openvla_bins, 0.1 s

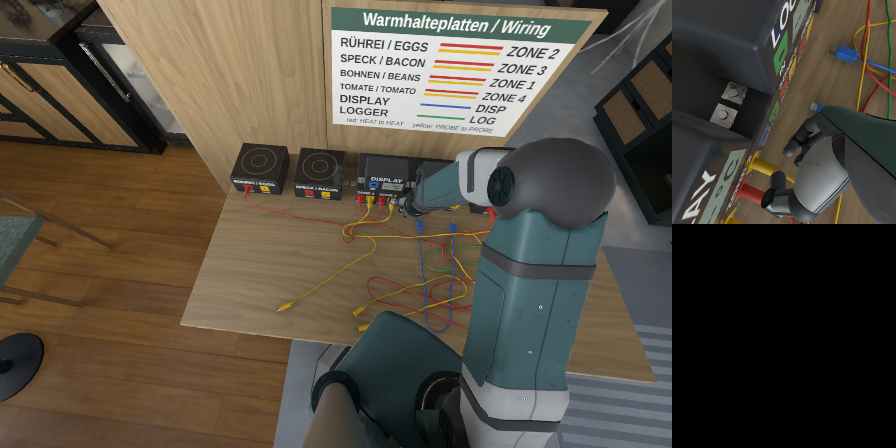R 199 -59 853, -54 -14 83, 73 42 54, 13, tips 17 27 106, 17 67 107, 6 44 75. Base. Head 42 62. Camera 1579, 0 -47 -88

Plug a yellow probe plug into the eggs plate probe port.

132 130 114 129 129 122 35 128 128 128 128 128 128 128 128 128 128 128 128 128 128
